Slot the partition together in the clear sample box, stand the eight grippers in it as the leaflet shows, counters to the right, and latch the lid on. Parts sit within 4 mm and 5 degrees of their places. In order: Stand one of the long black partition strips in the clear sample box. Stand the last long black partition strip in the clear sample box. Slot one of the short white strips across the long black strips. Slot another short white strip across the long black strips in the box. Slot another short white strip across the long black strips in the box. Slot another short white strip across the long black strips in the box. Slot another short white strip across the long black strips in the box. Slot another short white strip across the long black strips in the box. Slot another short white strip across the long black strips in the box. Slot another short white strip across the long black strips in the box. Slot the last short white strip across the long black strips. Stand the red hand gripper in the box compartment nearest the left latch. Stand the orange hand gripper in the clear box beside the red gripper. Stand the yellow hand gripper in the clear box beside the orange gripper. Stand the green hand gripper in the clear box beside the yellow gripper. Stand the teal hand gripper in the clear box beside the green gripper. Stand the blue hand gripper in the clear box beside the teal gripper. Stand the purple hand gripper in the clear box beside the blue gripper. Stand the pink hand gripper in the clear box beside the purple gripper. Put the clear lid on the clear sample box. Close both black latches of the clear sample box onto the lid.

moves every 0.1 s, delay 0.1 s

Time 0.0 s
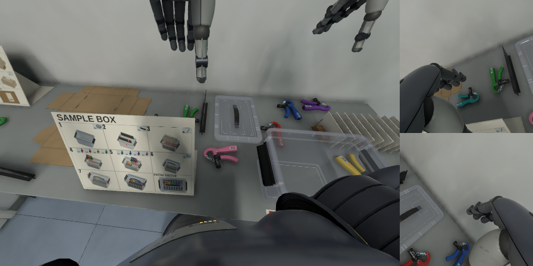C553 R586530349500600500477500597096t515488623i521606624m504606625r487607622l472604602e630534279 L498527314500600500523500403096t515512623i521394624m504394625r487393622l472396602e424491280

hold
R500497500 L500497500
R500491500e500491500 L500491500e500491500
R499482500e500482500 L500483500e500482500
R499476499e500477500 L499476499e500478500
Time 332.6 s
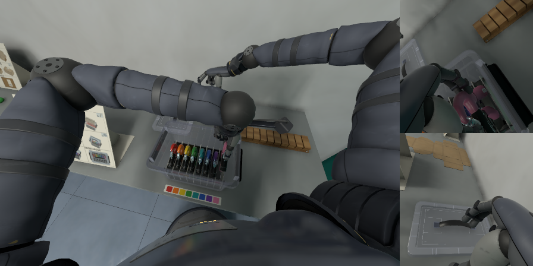C553 R508593378468593484421483559064t515507624i524586625m506586625r490540566l479540559e593523319 L524597306495596472478472407050t515486624i524424625m506419626r490457556l478458551e440536306

Rt500502500i500499500m500499500 L500506498503500504500
Rt501508500i500496500m500496500r500500499l500500499 L500512498e508507501
Rt500504500i500495500m500495500r500500501l500499500 L500515500501499501500e501521503
Rt500504500i500495500m500495500 L500518500e502530503
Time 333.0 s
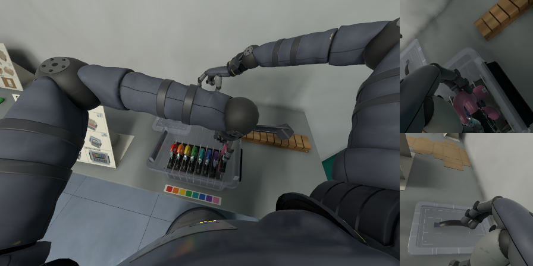C553 R508593378468593484421483559058t515511625i524583625m506583625r490540566l479540559e593523319 L524599306492596474479473406050t515486624i524424625m506419626r490457556l478458551e442537307

Rt500504500i500495500m500495500r500500501 L500519501500500500500e501531502
Rt500505500r500500499e500500500 L500521502e499532501
Rt501513498i500494499m500495498r500500497l500501498 L501521503499500500500e500533499
Rt500502500i500498500m500498500r500501500l500501500 L500521504e500531498
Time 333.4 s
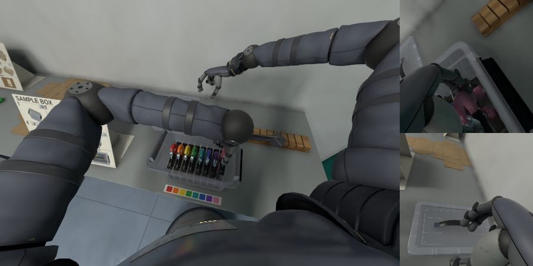C553 R508593378468593484421483559046t515516625i524577626m506577625r490540566l479539559e593523319 L524608306492596474480473406050t515486624i524424625m506419626r490457556l478458551e442550307

Rt500498500i500501500m500500501r500500501l500500501 L500520504499500500500e499529497
Ri500502500m500502501 L500518503e499523497
L500514502e499519497
R500500499 L500513501e498517497
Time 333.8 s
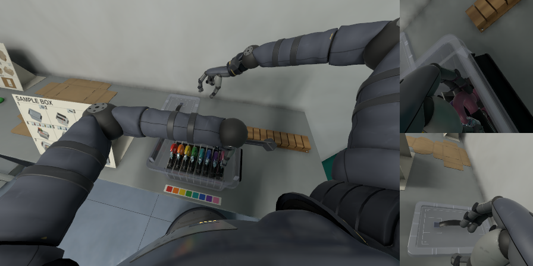C553 R508593378468593484421483559043t515518624i524576625m506576625r490540566l478539560e593523319 L524618308492596473480472406050t515486624i524424625m506419626r490457556l478458551e442565306

L500511501e498515497
Le499509498
L500501500
hold
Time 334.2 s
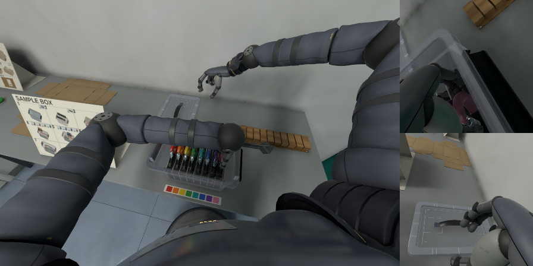C553 R508593378468593484421483559044t515518624i524576625m506577625r490540566l478539560e593523319 L524621308492596473480472406050t515486624i524424625m506419626r490457556l478458551e442568305

hold
Lt501485498i499506499m501510498
Lt499500500i500501500m500501500
Lt500501500i500498500m500499500
Lt500502500i500497500m500497500
Lt500502500i500496500m500496500
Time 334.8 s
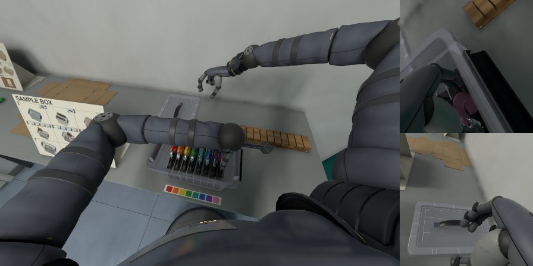C553 R508593378468593484421483559044t515518624i524576625m506577625r490540566l478539560e593523319 L524621308492596473480472406054t515489624i525423625m505417626r490457556l478458551e442568305

Lt500508500i499491500m500492500r500501502l500501501
Lt500511500i499486500m501488500r501504504l501502505
Lt500508500i499489500m501493500r500501505l500501504
Lm501499499r500501503l501502504
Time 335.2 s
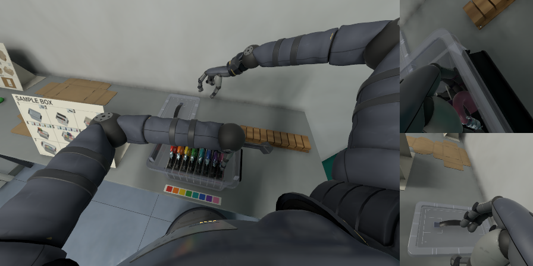C553 R508593378468593484421483559044t515518624i524576625m506577625r490540566l478539560e593523319 L524621308492596473480472406073t515497624i524411625m506407626r490459558l478460553e442568305

Li500499500r500499505l501501504
L500496500t500499500m500502500l501501504
L500488500l500499503
L498478500r500500502l500500502
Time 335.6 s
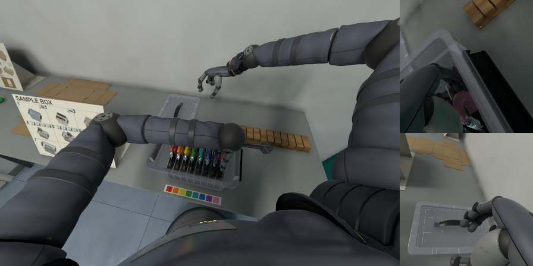C553 R508593378468593484421483559044t515518624i524576625m506577625r490540566l478539560e593523319 L524620308492596473480472406076t515499624i524408625m507408625r490459563l479461558e442568305

L496469501l500500501e495480504
L493463501r500501501e493467505
L490460502r500501501e491455504
L491464502
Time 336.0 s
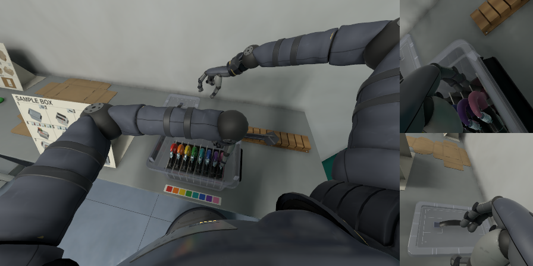C553 R508593378468593484421483559044t515518624i524576625m506577625r490540566l478539560e593523319 L523608309492596473480472406075t515498624i524408625m506408626r490459565l479461559e441559307

L493475501
L496486501
L498494501
hold
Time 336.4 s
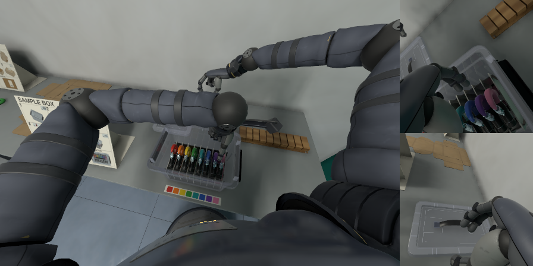C553 R509595378468593484421483559044t515518624i524576625m506577625r490540566l478539560e593524320 L520598310492596473480472406075t515498624i524408625m506408626r490460566l479461560e438551307

hold
hold
hold
R497508504502499498500 L491499502500499497500t500495500i500506500m500505500e485495499
R494518509503497495500e494505503 L480498504501498493500e468498496
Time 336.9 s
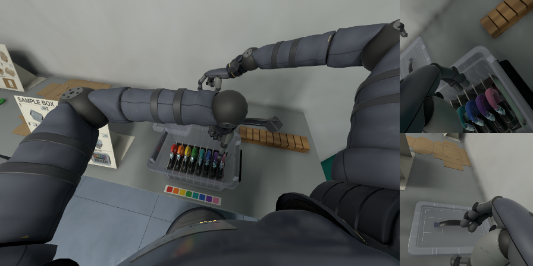C553 R508595378468593484421483559044t515518624i524576625m506577625r490540566l478539560e593524319 L519598309492596473480472406075t515498624i524408625m506408626r490460566l479461560e437551307

R489530514505495492500 L465496507501497489500t500495500i500506500m500505500e449508489
R486539519507493489500e470518519 L456495509502495485500t500495500i500506500m500505500e435514481
R483546520508491488500 L452497509502494483500t500495500i500505500m500505500e428518472
R484547521508491488500e462531518 L453496508502495483500i500505500m500505500
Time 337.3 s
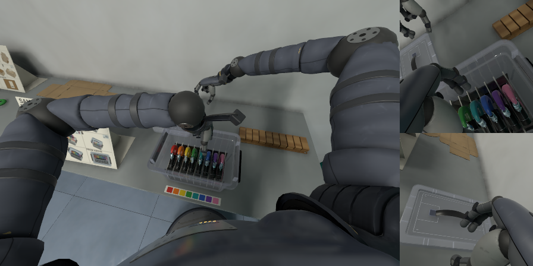C553 R505610385482598490414490550044t515518624i524576625m506577625r490540566l478539560e584530326 L504597313512596475481478404061t515492624i524416625m506415626r490460566l479461560e417553303

R485543521508491489500e463532515 L456494508503495483500t500496500i500505500m500505500
R488542519507492491500e466534511 L458496507503494482500t500496500i500505500m500505500
R491530515505495494500e475526506 L458495507502494482500t500496500i500505500m500505500
R494519509503497497500e483518504 L458496507502495483500t500496500i500505500m500506500
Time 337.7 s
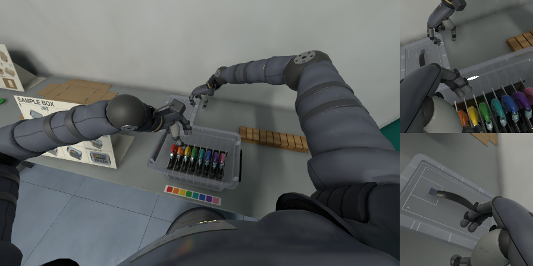C553 R499630395499600499407499538044t515518624i524576625m506577625r490540566l478539560e566547333 L484594317542589482485487402049t515486624i524423625m506422626r490460566l479461560e384564278

R498509504 L459497507502495482500t500496500i500505500m500506500
R500502501 L459497507502495482500t500496500i500505500m500506500
L458498508502494482500t500496500i500505500m500506500
L457499508502495482500t500496500i500504500m500506500
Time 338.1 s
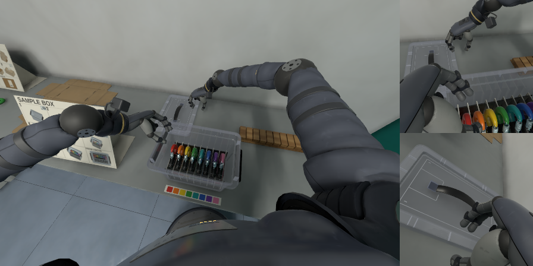C553 R498632396499600500407499536044t515518624i524576625m506577625r490540566l478539560e564549333 L469592320562577488489493401039t515482624i524428625m506428626r490460566l479461560e372567259

L456500508502495483500t500496500i500504500m500506500
L458500508502495485500t500495500i500504500m500506500
L468500506502496488500t500495500i500504500m500506500
L479500504502498492500t500495500i500505500m500506500
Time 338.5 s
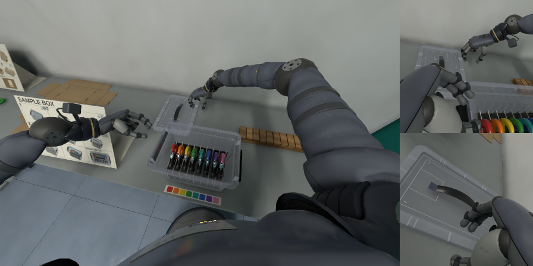C553 R498632396499600500407499536044t515518624i524576625m506577625r490540566l478539560e564549333 L451592324580560495496498400028t515478624i524433625m506436626r490460566l479461560e365566238

L490500502t500495500i500505500m500506500
Lt500495500i500505500m500506500
Lt500495500i500505500m500506500
Lt500495500i500505500m500506499
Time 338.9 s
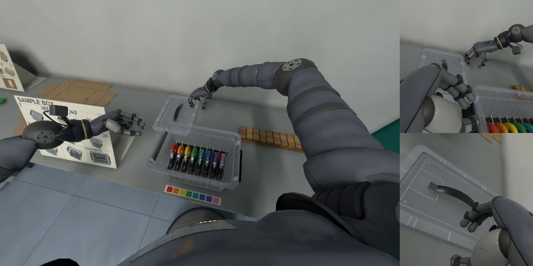C553 R498632396499600500407499536044t515518624i524576625m506577625r490540566l478539560e564549333 L447591325583556497497500400016t515472624i524439625m506443626r490460566l479461560e364566234

R500500500 Lt500495500i500505500m500506499
Lt500495500i500505500
L501500499t500495500i500505500m500502500
L502500499t500495500i500505500
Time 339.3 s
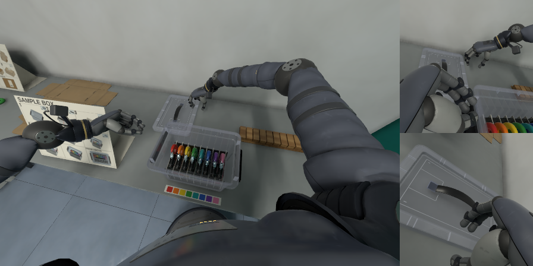C553 R498632396499600500407499536044t515518624i524576625m506577625r490540566l478539560e564549333 L447591325582556497496500400004t515466625i524445626m506449625r490460566l479461560e364566234

Lt500495500
Lt500495500
Lt500495500
Lt500493498i499504499m500503499
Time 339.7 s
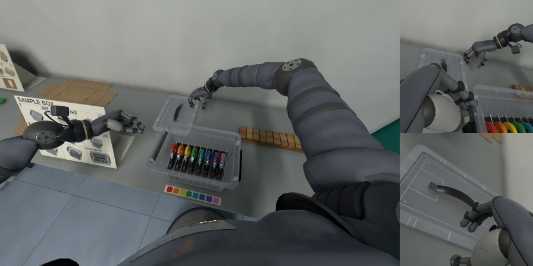C553 R498632396499600500407499536044t515518624i524576625m506577625r490540566l478539560e564549333 L448591325582556497496500400000t515461625i524449626m506449625r490460566l479461560e364566234

Lt501483493i498509496m499508496r500500497l500499498 B503500505
Lt502483493l501500497 B510500519
Lt501492497i499504498m499504498r500500497l501499497 B518501538
R497502501 L497501502t500498500i499501500m500501500r500500497l501499497 B523501549
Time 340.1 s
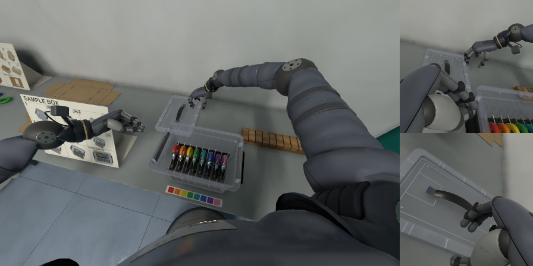C553 R498631397499600501407499537044t515517624i524576625m506577625r490540566l478539560e563549334 L447591325582557497496500400000t515457624i524451625m506451625r490460563l479461557e363566234

R496502501 Lr500500497l500500498 B524501548
R499500500500500499500 Lt500498499m500501499l500500498 B519501537
Lt500498499i499502499m500501499r499499499l500500499 B510500520
L503498497500500500500r499499501l500500501
